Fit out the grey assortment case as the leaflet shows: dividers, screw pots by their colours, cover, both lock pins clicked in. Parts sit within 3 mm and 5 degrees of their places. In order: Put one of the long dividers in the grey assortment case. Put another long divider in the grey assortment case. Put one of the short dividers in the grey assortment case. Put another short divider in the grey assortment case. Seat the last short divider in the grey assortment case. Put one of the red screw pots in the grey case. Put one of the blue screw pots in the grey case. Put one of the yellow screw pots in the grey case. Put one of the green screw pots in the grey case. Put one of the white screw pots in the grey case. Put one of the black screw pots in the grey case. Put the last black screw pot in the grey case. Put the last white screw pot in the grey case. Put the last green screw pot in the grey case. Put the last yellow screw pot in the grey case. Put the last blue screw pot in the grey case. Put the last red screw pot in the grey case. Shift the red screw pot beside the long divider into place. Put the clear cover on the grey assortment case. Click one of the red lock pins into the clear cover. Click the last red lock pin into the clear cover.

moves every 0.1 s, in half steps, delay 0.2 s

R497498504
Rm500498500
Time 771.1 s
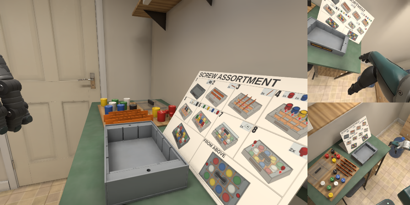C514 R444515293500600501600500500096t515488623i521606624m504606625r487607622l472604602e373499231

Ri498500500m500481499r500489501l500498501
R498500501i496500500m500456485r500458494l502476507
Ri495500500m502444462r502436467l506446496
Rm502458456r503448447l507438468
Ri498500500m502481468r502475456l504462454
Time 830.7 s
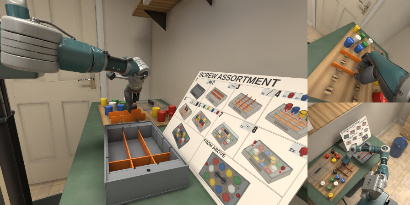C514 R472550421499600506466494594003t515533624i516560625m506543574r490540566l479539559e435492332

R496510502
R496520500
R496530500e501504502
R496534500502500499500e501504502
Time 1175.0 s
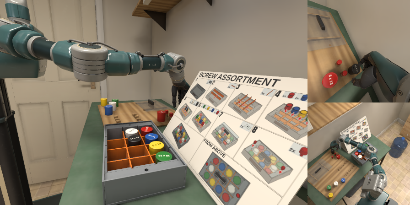C514 R534546433498600500555501583030t515516624i515578626m506543574r490540566l479539559e453499369

R500504500501502497500
R496500500
hold
hold
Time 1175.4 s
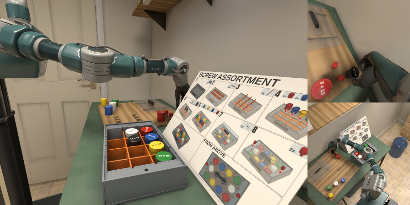C514 R536549435499600501556500583030t515516624i515578626m506543574r490540566l479539559e453500371

R496508502t500497500i500503500
R496518502
R496524502t500497500
R496522502
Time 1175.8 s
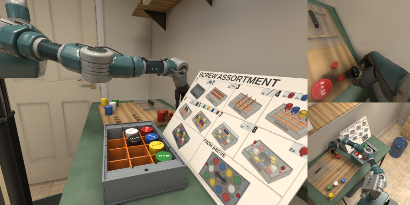C514 R536551435500600501556500583031t515515624i515579626m506543574r490540566l479539559e453501371

R496514500
R497504499
hold
hold
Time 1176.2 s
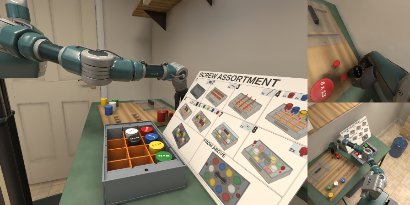C514 R536555435499600501556500583034t515513624i515581626m506543574r490540566l479539559e453502372

hold
R496498502
hold
R494498501
R494498501
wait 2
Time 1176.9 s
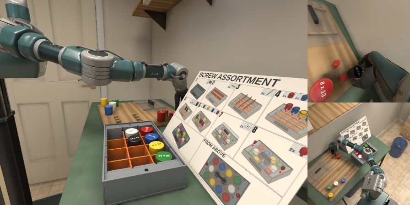C514 R536555435500600501556500583034t515513624i515581626m506543574r490540566l479539559e453502372

Rt500506500i500495500
hold
Ri500495500
Rt500504500i500494500
Rt500504500i500494500
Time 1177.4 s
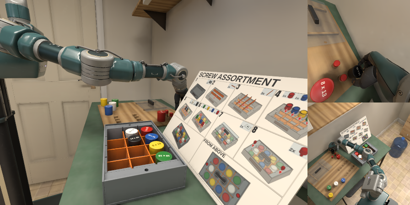C514 R536555435500600501556500583027t515518624i515577626m506543574r490540566l479539559e453502372

Rt501500500i500499500
Rt501504499i501495499
Rt501508498i502491498m500500498r500500497l500500498
Rt500512498i501487498m500500497l501500497
Rm500500497r500500497
R496484502t500512498i501488498m500500497r500500497l501501497
R496458502t501512498m500500497r500500497
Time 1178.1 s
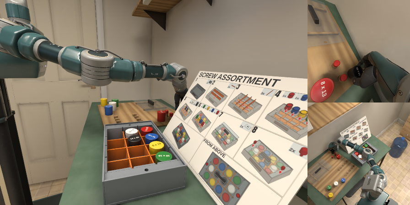C514 R536555435499600501556500583024t515519624i515573625m506543572r490540563l479539557e453502372

R491430496m500500497r500500497l500500498
R478412484m500500497r500500497l500500498
R460420465
R437448442500498500500m500500497r500501497l500501498e473482411
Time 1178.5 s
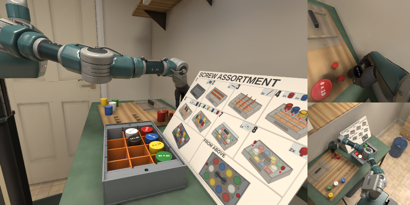C514 R535546434500600501556500583024t515520624i515573626m506544568r490540560l479540554e453498367

R423480425e458492396
R422496416499496503500e446492395
R426500412m500501498r499501499l500501499
R433500408499496503500
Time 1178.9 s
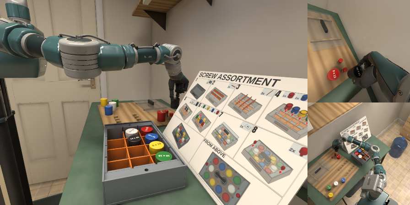C514 R523536421501600500556499583024t515520624i515573626m506544565r490541557l479541552e445495346

R442500404501496502500
R447500399501496502500m500501499r500502499
R452500397501496502500
R455498395501496502500
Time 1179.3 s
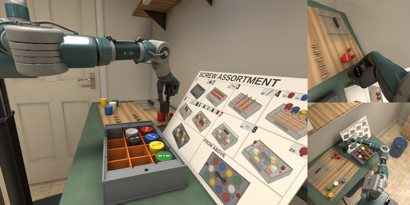C514 R511536402500600500553499585024t515520624i515573626m506545563r490542557l478542551e432492329

R458498396501496502500
R460498395501496502500
R462498394500496500500
R463498393500496500500
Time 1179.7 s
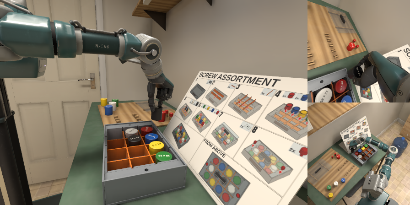C514 R502536380500600501551499586025t515520624i515573626m506545563r490543556l478542551e418484317

R463498396
R463500396499496503500
R466504407
R474510428500496500500
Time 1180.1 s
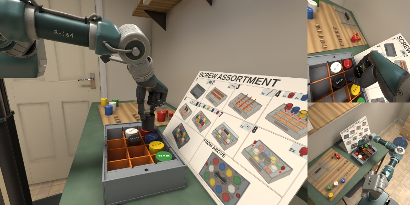C514 R495537358500600501549499587025t515520624i515573626m506545563r490543556l478542551e406475311

R482512455
R490508480
hold
hold
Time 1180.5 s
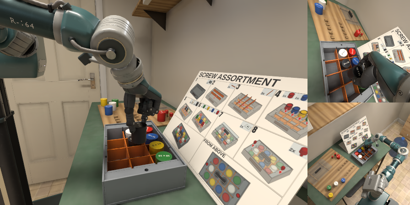C514 R491539344500600501547499588025t515520624i515573626m506545563r490543556l478542551e403472310

hold
R497510504
R496524505
R496542505503500501500
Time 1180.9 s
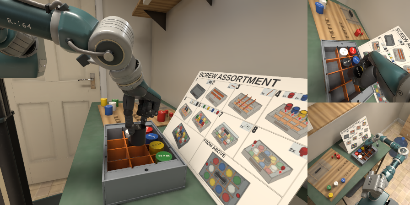C514 R491539344500600500547500588025t515520624i515573626m506545563r490543556l478542551e403473310

R496550502
R498550501
R498540501499500498500
R496530502
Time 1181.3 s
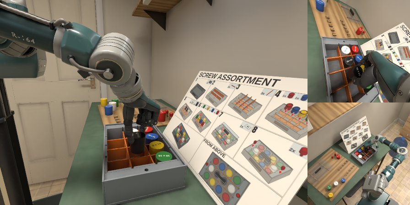C514 R491548344500600502547499588025t515520624i515573626m506545563r490543556l478542551e405475311

R495522503
R496510502
hold
hold
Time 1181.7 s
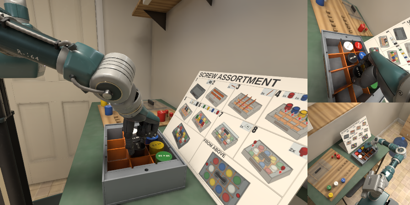C514 R491555345500600501547499588025t515520624i515573626m506545563r490543556l478542551e406476311

hold
hold
Rt502509499i501491499
Rt500503500i500497500
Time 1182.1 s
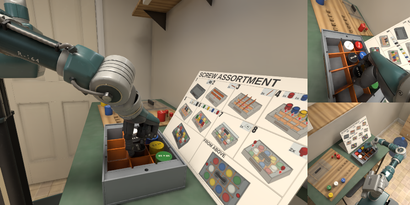C514 R491555344500600501547499588025t515520624i515573626m506545563r490543556l478542551e406476311

Rt500499500i500501500
Rt499499500i500501500
Rt499498500i500502500
Rt500498500i500502500
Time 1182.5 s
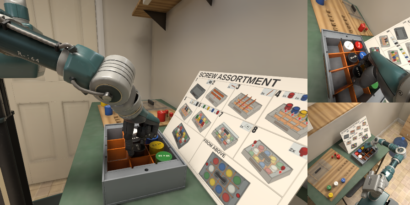C514 R491555344500600501547499588027t515518624i515574626m506545563r490543556l478542551e406476311

Rt500497500i500503500
Ri500503500
Rt500497500i500504500
Rt500500499
R496494502t500501500
R497472504
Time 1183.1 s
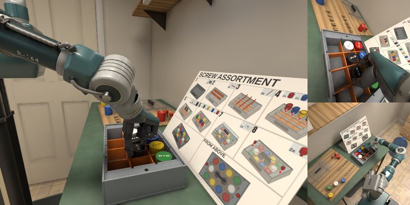C514 R491555344500600501547499588031t515515624i515576626m506545563r490543556l478542551e406476311

R495448512i501503499m500500501
R482444543500496500500i500500499m500499505r500499502l500498504
R464456579500492500500i500499500m500499506r500498506l500499503
R454474600500490500500m500500506r500498504l501497504
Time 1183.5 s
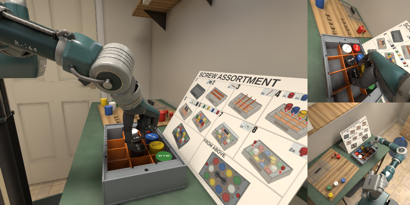C514 R490547348500600501546499589032t515516624i516579625m506545564r490543556l478541552e404473310

R452488605500490500500m500500506r500498506l501499504
R455498606500490500500i500499500m500499505r500499505l501499504
R455500606500490500500m500499504
R453498607500490500500l500500502
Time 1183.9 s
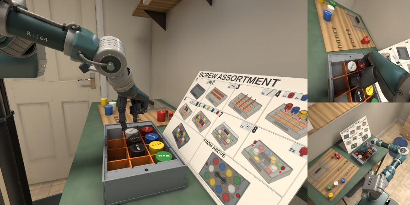C514 R480544369500600501540499592031t515516624i515578626m506544572r490540564l479539557e403472310

R452498608500490500500r500500501
R454498609500490500500
R454498609500490500500
R453498607500490500500
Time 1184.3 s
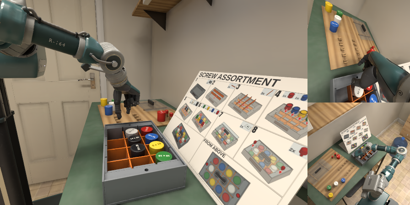C514 R471543390500600500533500594030t515516624i515578625m506544574r490540566l479539559e408476312

R453498607500490500500
R453500607500488500500e555548533
R455498606502488499500
R455498606502490499500
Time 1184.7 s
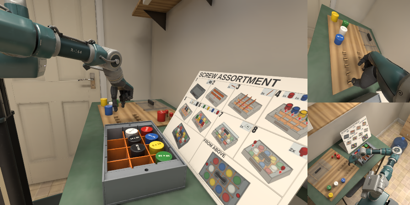C514 R462544412499600500526500597030t515516624i515578625m506544574r490540566l479539559e418486317

R453500607500490500500
R453498607499490498500
R453498607499490498500
R453498607500490500500
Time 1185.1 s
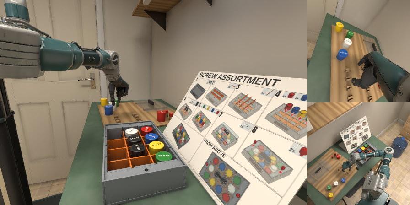C514 R453543434500600500518500598030t515516624i515578625m506544574r490540566l479539559e432497330

R453500607500490500500
R455504606501490497500e548538599
R457512600501490497500e538534597
R465526576500492500500e523530576
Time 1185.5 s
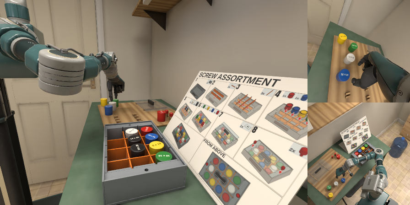C514 R444543456500600500511500599030t515516624i515578625m506544574r490540566l479539559e443507351

R476536546
R488526520502498499500
hold
hold
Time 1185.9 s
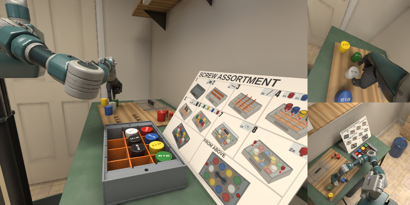C514 R439549468500600500507500600030t515516624i515578625m506544574r490540566l479539559e446512362

hold
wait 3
R499500498
hold
R498500501
